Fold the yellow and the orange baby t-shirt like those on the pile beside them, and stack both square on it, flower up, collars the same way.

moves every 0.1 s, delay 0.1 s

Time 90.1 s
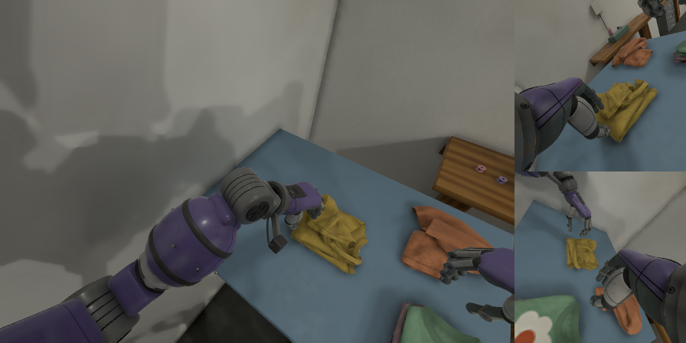C547 R588603275497600509466491593031t515524624i521570625m504570625r488570621e623499210 L534619318515598509414518452035t515478625i521428626m504428626r488427622e446602267 E508548

L512508504500505500500
L509510503500503500500
L505507502500502500500
hold
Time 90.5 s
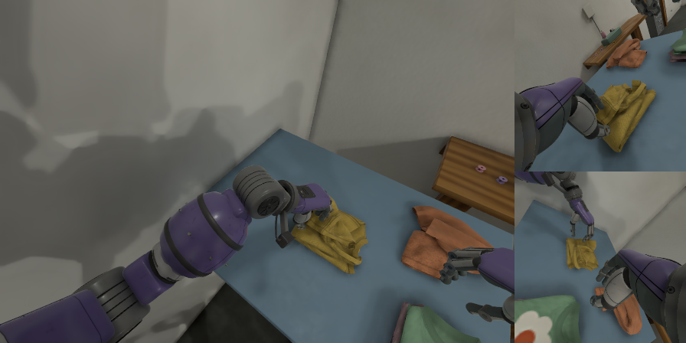C547 R588603275497600509466491593031t515524624i521570625m504570625r488570621e623499209 L538623319515599508411517457035t515478625i521428626m504428626r488427622e449601269 E508548

hold
hold
L500502500
L500504500500500499500
L500506500
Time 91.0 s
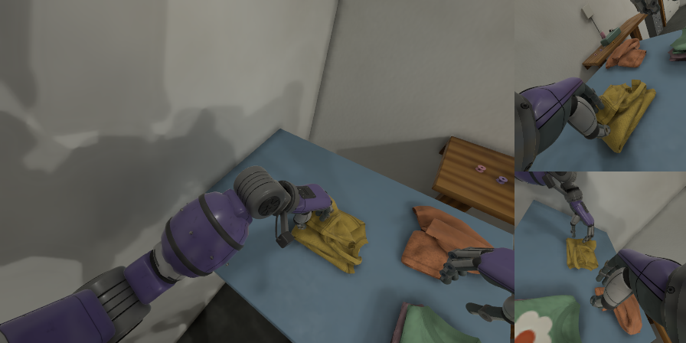C547 R588603275497600509466491593031t515524624i521570625m504570625r488570621e623499209 L538623319516598508411518457035t515478625i521428626m504428626r488427622e448601268 E508548

L500508501501500499500
L500509501501500499500
L500508500501500498500
L500506500
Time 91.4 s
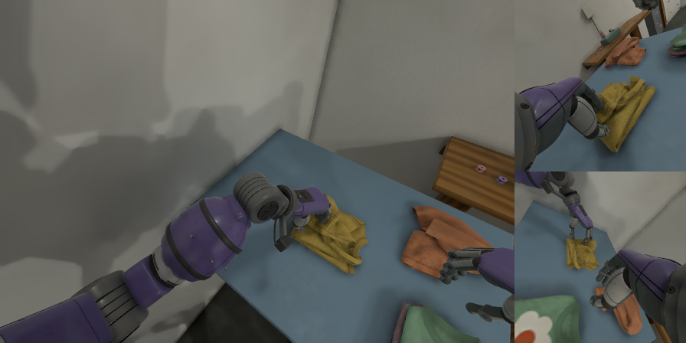C547 R588603275497600509466491593031t515524624i521570625m504570625r488570621e623499209 L538627320518598509412520458035t515478625i521428626m504428626r488427622e448602267 E508548

L500505501
L500504501
L500502500
hold
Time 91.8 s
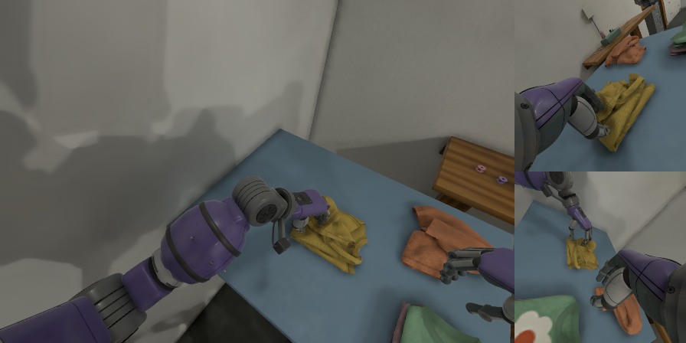C547 R588603275497600509466491593031t515524624i521570625m504570625r488570621e623499209 L538628320518598509412521458035t515478625i521428626m504428626r488427622e447602266 E508548

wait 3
L501500500t500493500i500505500m500506500r500506500
L502500501
L503500501i500506500m500506500r500506500
L503501501t500495500i500506500m500506500r500506500
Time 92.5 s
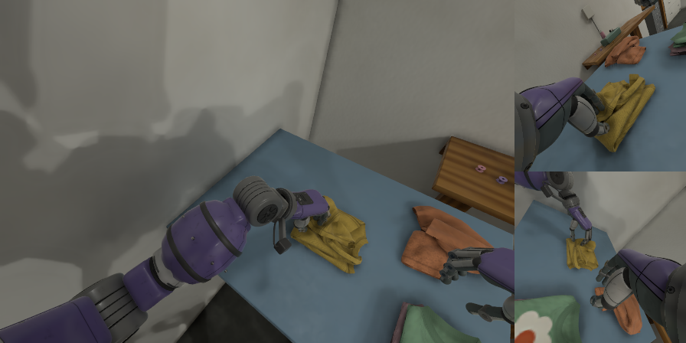C547 R588603275497600509466491593031t515524624i521570625m504570625r488570621e623499209 L539628320518598509412520458023t515472625i521433626m504434626r488433622e448602266 E508548

L503501501t500495500i500506500m500506500r500506500
L503500501i500506500m500506500r500506500
L503500501t500495500i500506500m500506500r500506500
L503500501t500495500i500506500m500506500r500506500
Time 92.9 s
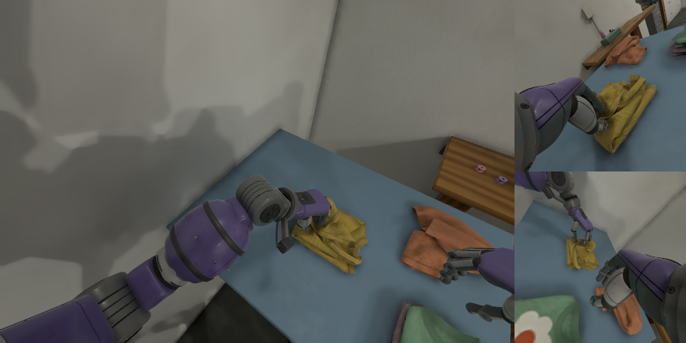C547 R588603275497600509466491593031t515524624i521570625m504570625r488570621e623499209 L540628320518598509412520458011t515467625i521440626m504441626r488440622e449602267 E508548

L503501502t500494500i500506500m500506500r500506499
L503500502t500494500i500507500m500506500r500506499
L503500501t500494499i500507499m500506499r500506500
L503500501t500493499i500508498m500507499
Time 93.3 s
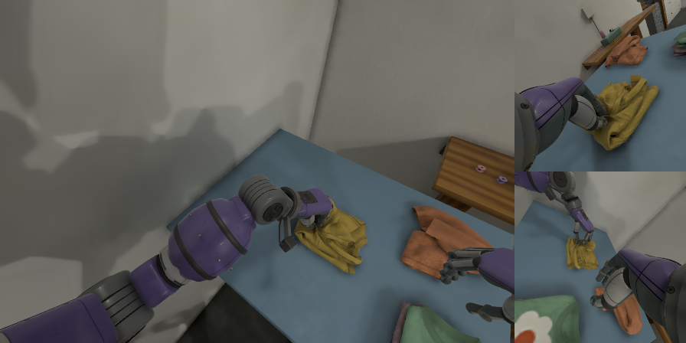C547 R588603275497600509466491593031t515524624i521570625m504570625r488570621e623499209 L541629321518598509412521458000t515462625i521447626m504448626r488448622e450602267 E508548

Lt500492499r500505500
Lt501488497i499507498m500504498
Lt504471487i498516493m501509494
Lt506457475i497525487m501514491
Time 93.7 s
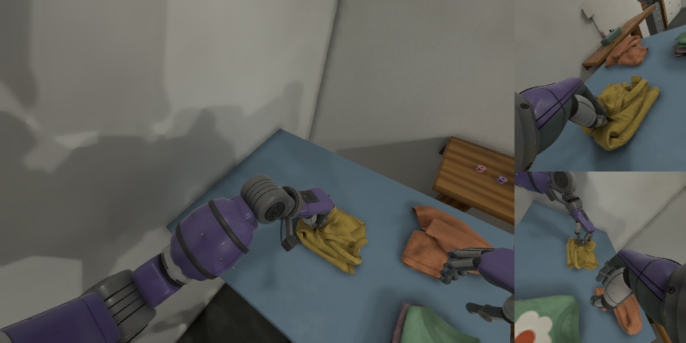C547 R588603275497600509466491593031t515524624i521570625m504570625r488570621e623499209 L542629321518598509412521458000t515460625i521450626m504449627r488453622e451602268 E508548

Lt507455472i497527485m502516491
hold
Lt506457473
L500500500
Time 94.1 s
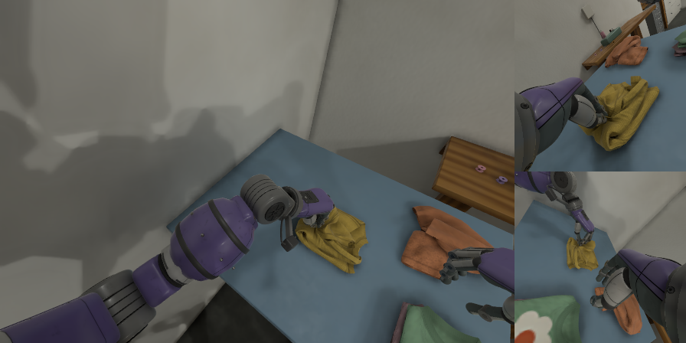C547 R588603275497600509466491593031t515524624i521570625m504570625r488570621e623499209 L542629321518598509412521458000t515457624i521451625m502450626r488453622e451602268 E508548

L501497500m503514492e498497505
L502493500499500501500e498495510
L503489501499500502500e500493513
L504487501499500503500e503492514
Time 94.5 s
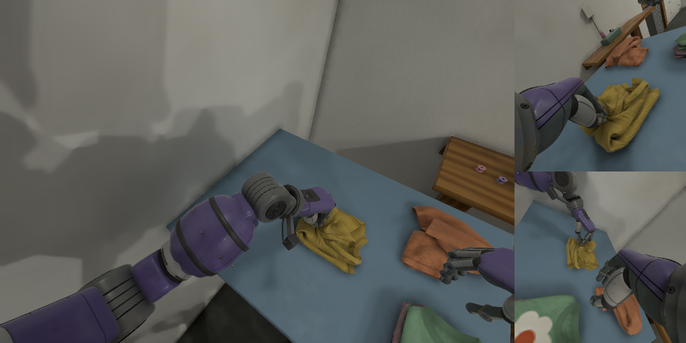C547 R588603275497600509466491593031t515524624i521570625m504570625r488570621e623499209 L542626321517598508412519457000t515457624i521451625m504450626r488453622e450600271 E508548

L505486500498500504500e507492513
L507486500498500504500
L509487501498500504500
L510488501498500504500
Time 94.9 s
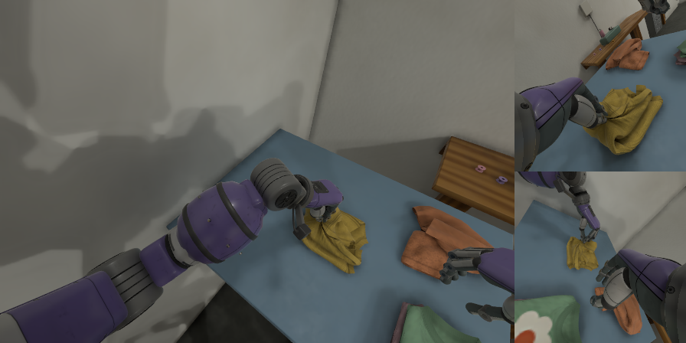C547 R588603276497600509466491593031t515524624i521570625m504570625r488570621e623499210 L545621321511599506411513457000t515457624i521450625m504450626r488453621e454597276 E508548

L511488501498500504500
L511490500498500504500
L510492500498500504500
L508494501
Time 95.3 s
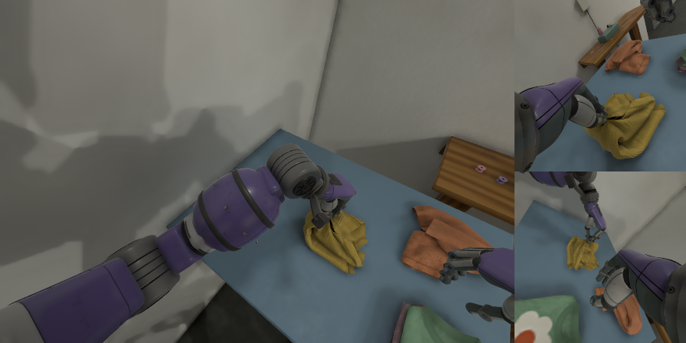C547 R588603276497600509466491593031t515524624i521570625m504570625r488570621e623499210 L549616321506600503410506457000t515457624i521450625m504450626r488453622e461594280 E508548

L504497501
hold
hold
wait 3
L504500500499501501500
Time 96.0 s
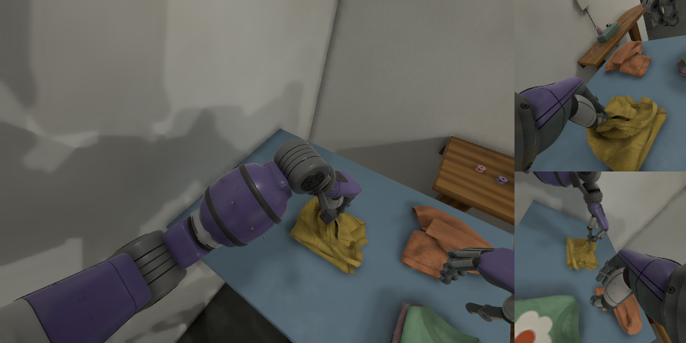C547 R588603276497600509466491593031t515524624i521570625m504570625r488570621e623499210 L550616322505600503410506457000t515457624i521450625m504450626r488453622e462593281 E508548

L507500500499503502500
L510500500499504503500
L512500500499505503500
L513500500499505503500
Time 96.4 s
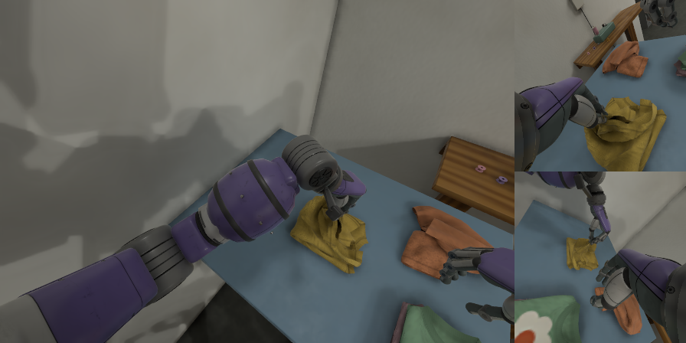C547 R588603276497600509466491593031t515524624i521570625m504570625r488570621e623499210 L554616322502600501408502462000t515457624i521450625m504450626r488453622e467591283 E508548

L514500500499506503500
L515500500499507503500e515488510
L516500500499508504500e515484512
L515500499499508504500e515483512
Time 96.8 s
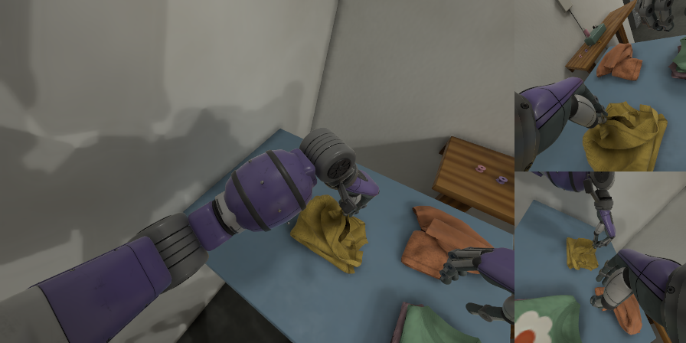C547 R588603275497600509466491593031t515524624i521570625m504570625r488570621e623499210 L559616322496600499404496471000t515457624i522450625m504450626r488453622e473586287 E508548

L516500499499508504500e516482511
L515502499499508504500e515481512
L515504499499508504500e515480511
L513507499499508504500e515481510
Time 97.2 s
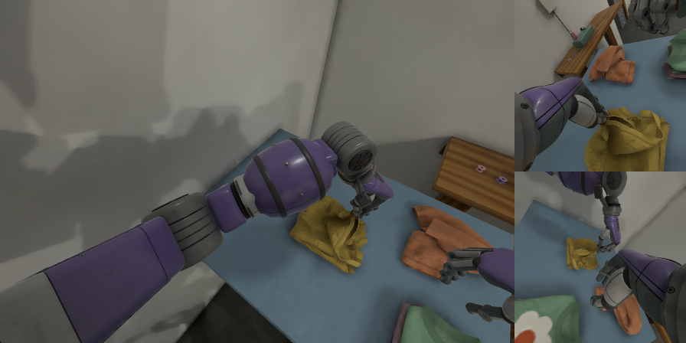C547 R588603276497600509466491593031t515524624i521570625m504570625r488570621e623499210 L565617321490599498402490482000t515457624i522450625m504449626r488453622e479578292 E508548

L513509498499509504500e516482507
L512510498500508504500e517484504
L511510499500508504500e518486500
L509511499500507503500e517489498
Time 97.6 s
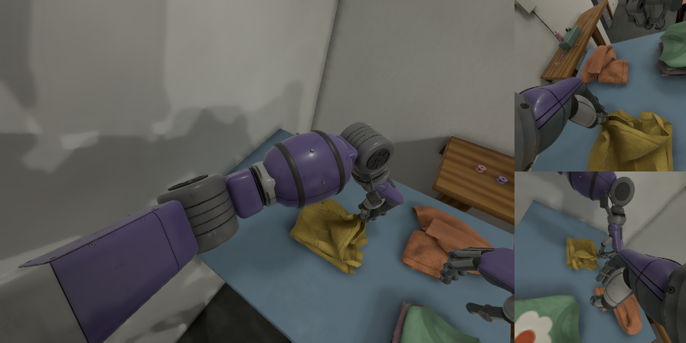C547 R588603275497600509466491593031t515524624i521570625m504570625r488570621e623499210 L570621321484599499402484494000t515457624i522450625m504449626r488453622e486571293 E508548

L508511499500505502500e514492498
L506511498500504502500e512493498
L505512498500504502500e511494498
L504510499500504502500e510495497
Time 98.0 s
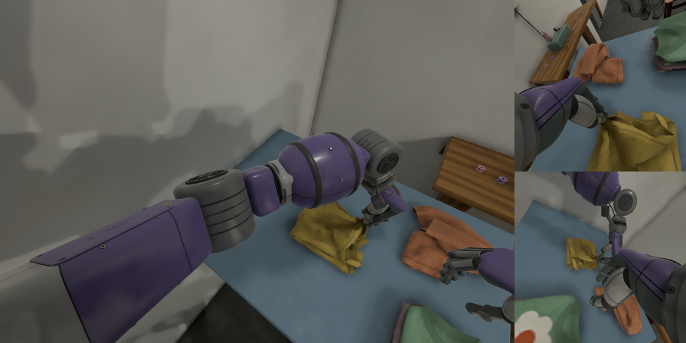C547 R588603276497600509466491593031t515524624i521570625m504570625r488570621e623499210 L573626320480598500402480501000t515457624i522450625m504449626r488453622e492568292 E508548

L503509499500503501500e509496497
L502505500e505497499
hold
L499501500
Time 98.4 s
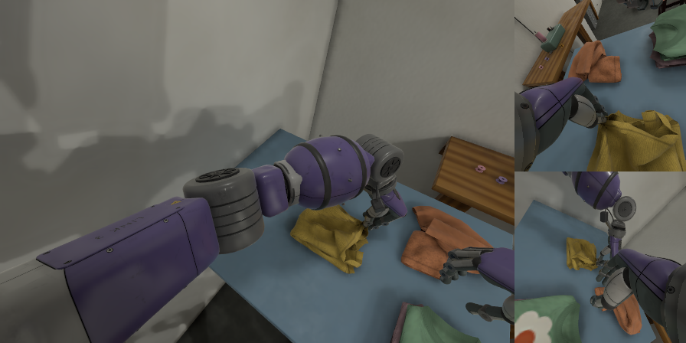C547 R588603275497600509466491593031t515524624i521570625m504570625r488570621e623499210 L574628320480598501402480503000t515457624i522450625m504449626r488453622e494566292 E508548

L499500500
hold
hold
L502499500t506461476i497524487m502514492r500499500
L503499500t504478488i498510495m501504495r499493501
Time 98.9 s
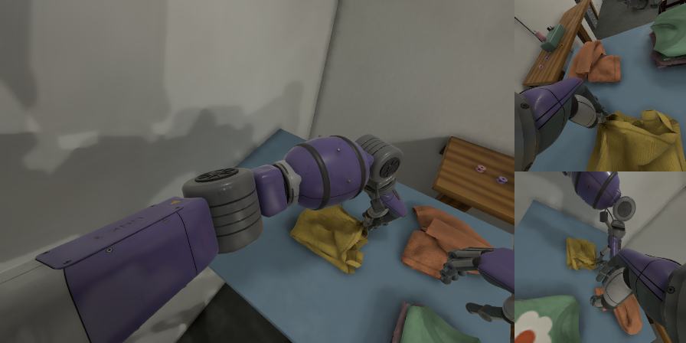C547 R588603276497600509466491593031t515524624i521570625m504570625r488570621e623499209 L574628320480598501402480503000t515457624i522450625m504449626r488453622e494566292 E508548

L503499499t501504498i499492499m501489499r499482502e502495502
L502499499t501518501i501484500m502486500r500481500e500494503
L502498500500500499500t501521502i501482500m501485500e501495502
L503498500t501517502e501496501
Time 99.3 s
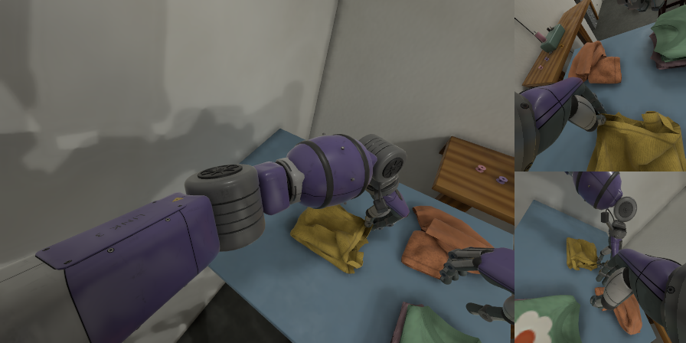C547 R588603275497600509466491593031t515524624i521570625m504570625r488570621e623499209 L575627320480598501402480503011t515465623i521440625m504438625r487435622e495564292 E508548

L503499500t500506500i500495500m500496500e501496502
L503499500500500499500t500500499i499500500e501496502
L503493500500499497500t500498500m500501500e496496505
L502488500500498496500i500501500e490496508
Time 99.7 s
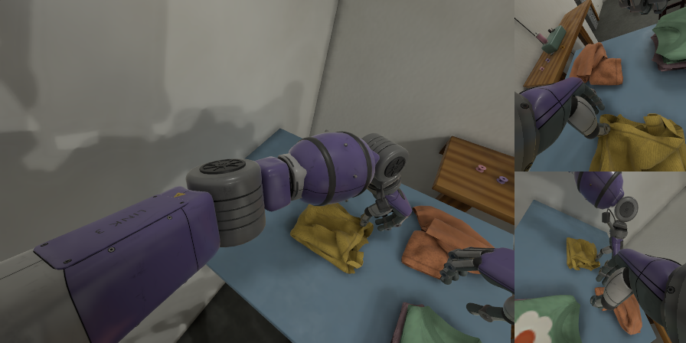C547 R588603276497600509466491593031t515524624i521570625m504570625r488570621e623499209 L576627320481598501402481503028t515475624i521431625m504432625r487432622e495563293 E508548

L500486499500497495500e485495512
L499483499500496494500e481492514
L494482499500495494500e475490516
L488482497499493495500e470493516
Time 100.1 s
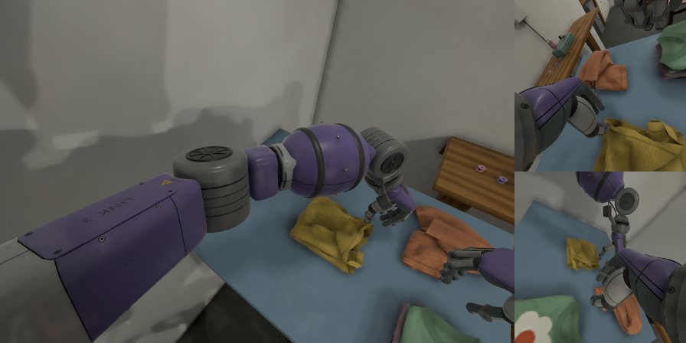C547 R588603275497600509466491593031t515524624i521570625m504570625r488570621e623499209 L576620319489599501401489498027t515474624i521432625m504432625r487432622e487560299 E508548

L481482494499492494500e463499514
L476482492500492494500e459505511
L474486491501491494500
L475491490500491495500
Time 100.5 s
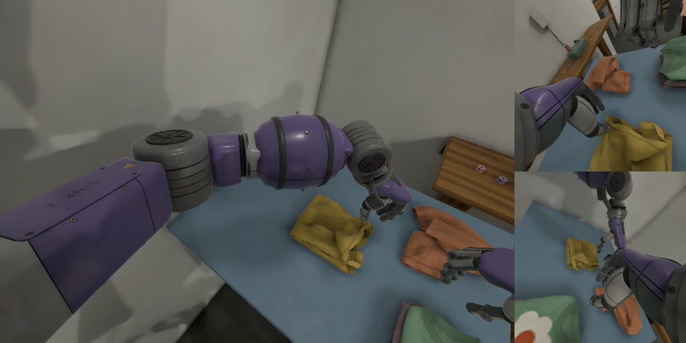C547 R588603275497600509466491593031t515524624i521570625m504570625r488570621e623499209 L569613317497600500401497487027t515474624i521432625m504432625r487432622e470561304 E508548

L476494489500490496500
L477497488500490498500
L478498488500490499500
L479499489500491499500
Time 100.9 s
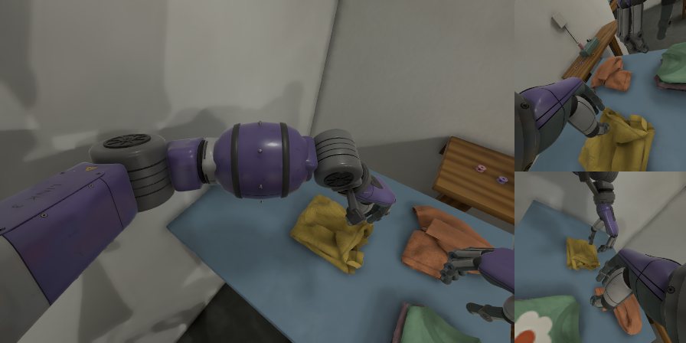C547 R588603275497600509466491593031t515524624i521570625m504570625r488570621e623499209 L559610312502600501404502473027t515474624i521432625m504432625r487432622e458563304 E508548

L480500489500491498500
L482500489500492499500
L484500490500494499500
L487500493501495499500
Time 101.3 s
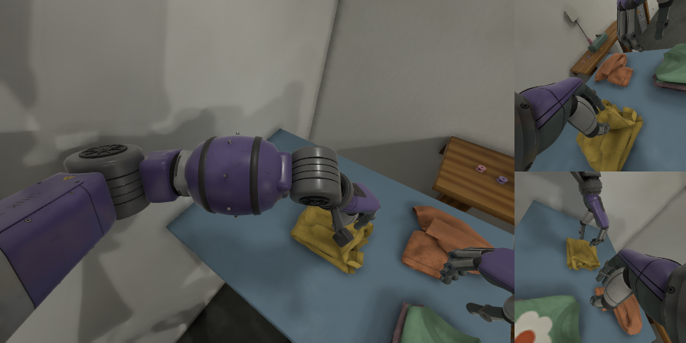C547 R588603275497600509466491593031t515524624i521570625m504570625r488570621e623499209 L551610308504600502408505461027t515474624i521432625m504432625r487432622e450567302 E508548

L493500496
hold
hold
hold
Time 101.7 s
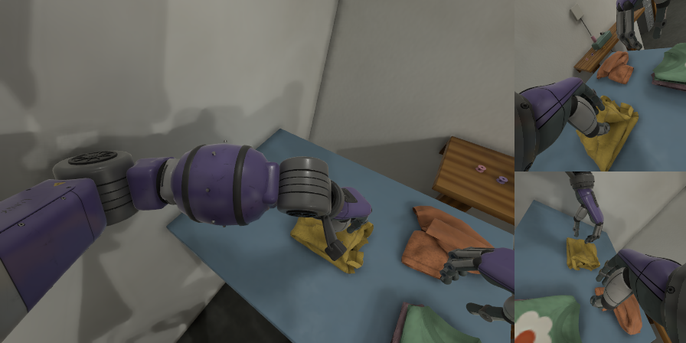C547 R588603275497600509466491593031t515524624i521570625m504570625r488570621e623499209 L548610306505600503409506458027t515474624i521432625m504432625r487432622e448568301 E508548

Le501504498
Le502518490
Le504531481
Le507536476
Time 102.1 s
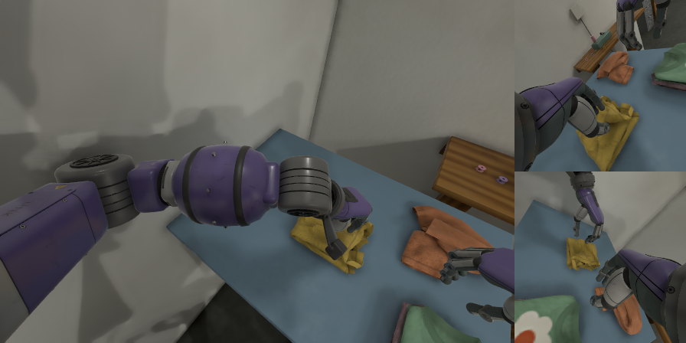C547 R588603275497600509466491593031t515524624i521570625m504570625r488570621e623499209 L548610306505600502409506458027t515474624i521432625m504432625r487432622e449574297 E508548

Le509534475
Le512533473
Le515531472
Le517529471
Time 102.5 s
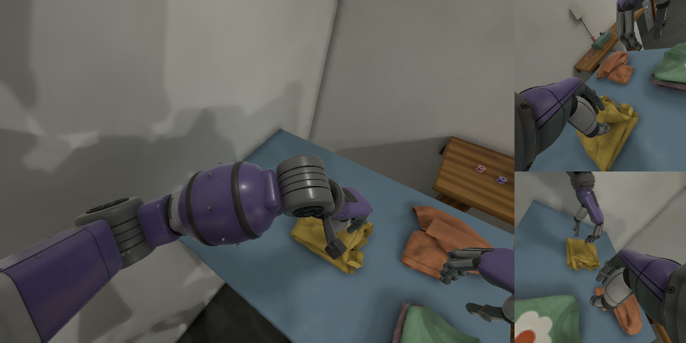C547 R588603276497600509466491593031t515524624i521570625m504570625r488570621e623499209 L548610306505600502409506458027t515474624i521432625m504432625r487432622e454588287 E508548

Le513519479
hold
L500500500
hold
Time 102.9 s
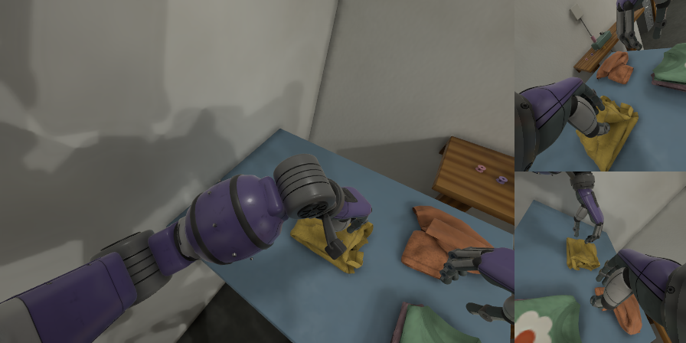C547 R588603275497600509466491593031t515524624i521570625m504570625r488570621e623499209 L548610306505600503409506458027t515474624i521432625m504432625r487432622e457593281 E508548

hold
L495500500500497500500
L490500500500495499500
L486500500501494499500
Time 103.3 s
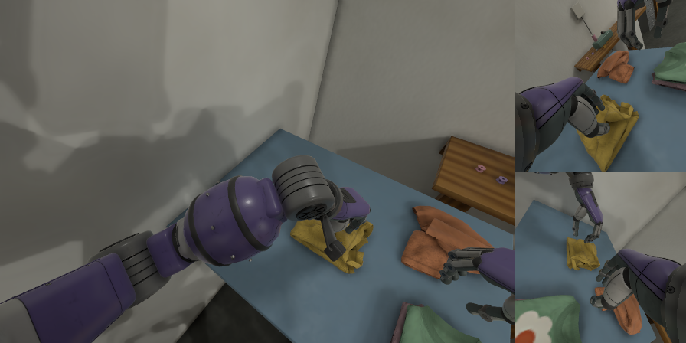C547 R588603275497600509466491593031t515524624i521570625m504570625r488570621e623499209 L546610306506600503411506455027t515474624i521432625m504432625r487432622e455594280 E508548

L484500501501493499500
L482500501501491498500
L480501501502490498500
L479501501502490498500
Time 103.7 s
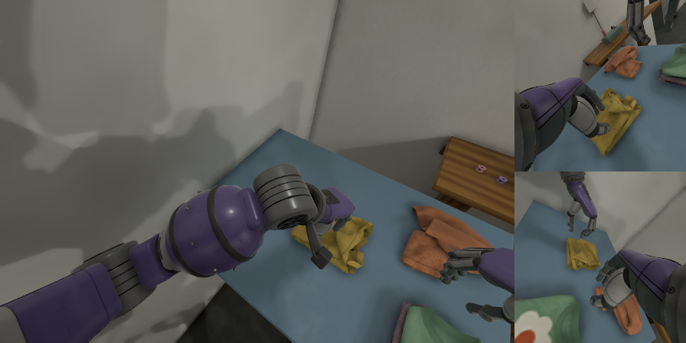C547 R588603275497600509466491593031t515524624i521570625m504570625r488570621e623499209 L539610307508600506417509445027t515474624i521432625m504432625r487432622e449596276 E508548

L478501501502489498500
L477501501502488498500
L476502501502488498500
L475502502502488498500
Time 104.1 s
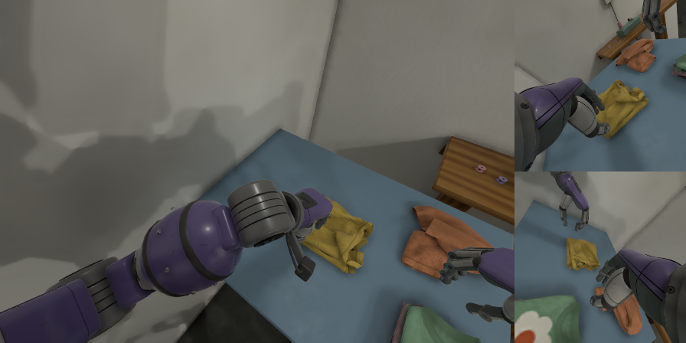C547 R588603275497600509466491593031t515524624i521570625m504570625r488570621e623499209 L530611307510599510428514432027t515474624i521432625m504432625r487432622e441599270 E508548

L474502503502487497500
L476502502502487498500
L477503502502487498500
L477503502503487499500
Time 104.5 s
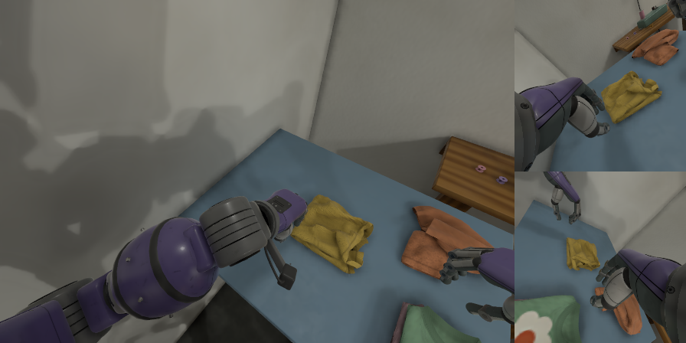C547 R588603276497600509466491593031t515524624i521570625m504570625r488570621e623499209 L519612308511598515442518420027t515474624i521432625m504432625r487432622e434601262 E508548

L478503502503487499500
L479503503502488499500
L480504503502489499500
L482505502502489499500
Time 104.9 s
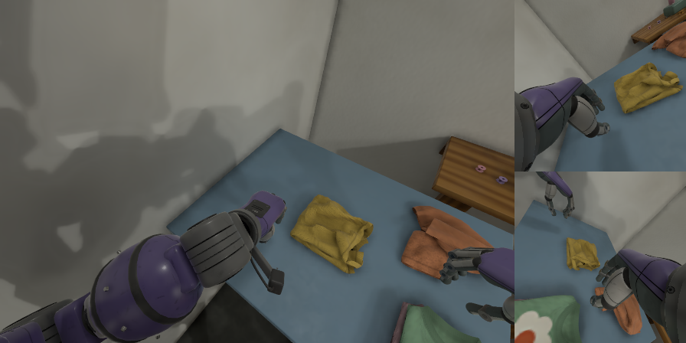C547 R588603275497600509466491593031t515524624i521570625m504570625r488570621e623499209 L510613310510598520457522412027t515474624i521432625m504432625r487432622e430602256 E508548

L483504502502490500500
L485504502502491500500
L487503502502492499500e493499492
L489503502501493499500
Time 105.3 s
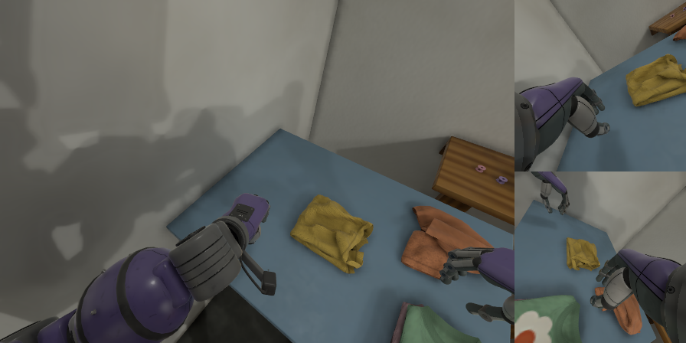C547 R588603275497600509466491593031t515524624i521570625m504570625r488570621e623499209 L504615310508597524470525408027t515474624i521432625m504432625r487432622e427602251 E508548

L491502502501494500500
L495502501
hold
hold
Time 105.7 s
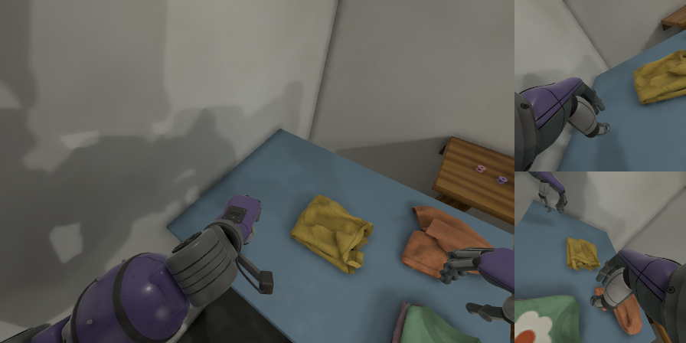C547 R588603276497600509466491593031t515524624i521570625m504570625r488570621e623499209 L501615311507597525475526407027t515474624i521432625m504432625r487432622e426602249 E508548

L500500500
hold
R498500501
R495500503501499502500
R490501507502496505500
R485502510503494508500
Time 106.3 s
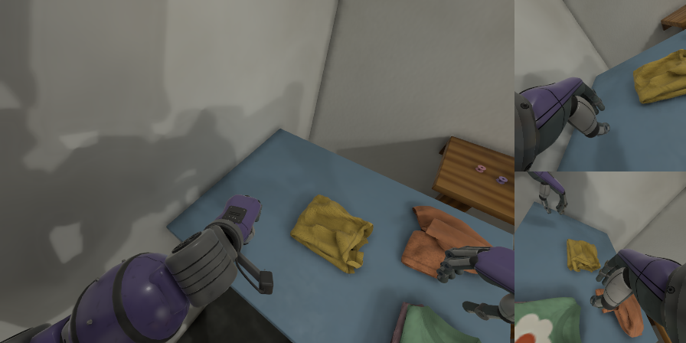C547 R585603277493599510464488592031t515524624i521570625m504570625r488570621e624502209 L501615311507597525474526407027t515474624i521432625m504432625r487432622e426602249 E508548

R481503513503492510500
R477503515503490511500
R473504517504487511500
R470505518503485510500e510547506
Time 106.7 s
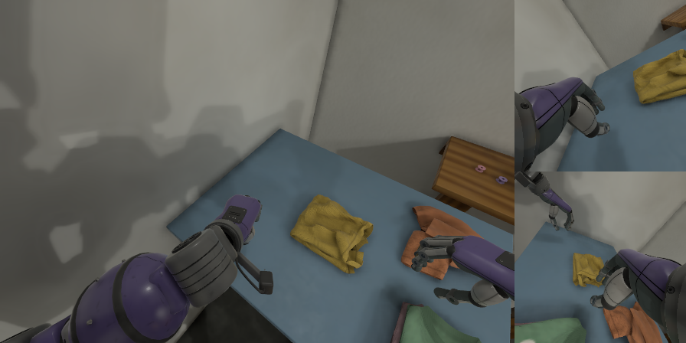C547 R575604283477597512453478586031t515524624i521570625m504570625r488570621e628516209 L501615311507597525474526407027t515474624i521432625m504432625r487432622e426602249 E508548

R469507519502485509500e508552510
R469510521501484506500
R469511523501484504500
R471513525499485500500e496555529
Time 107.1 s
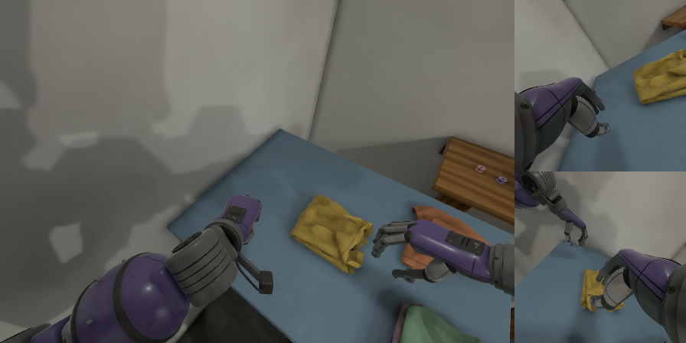C547 R562608291465594507437471573031t515524624i521570625m504570625r488570621e630538215 L501615311507597525474526407027t515474624i521432625m504432625r487432622e426602249 E508548

R472513528499486497500e492551535
R474512531499488493500
R476512533499491491500
R478509537499494489500
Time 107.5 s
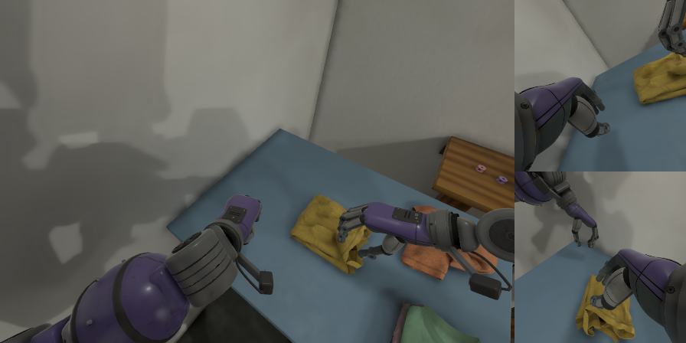C547 R551613303473596499423478560031t515524624i521570625m504570625r488571621e625557232 L501615311507597525474526407027t515474624i521432625m504432625r487432622e426602249 E508548

R480505536499497488500e478528542
R481502537500499488500e476524541
R483499534501501488500e476518537
R486497530501502490500e479511532
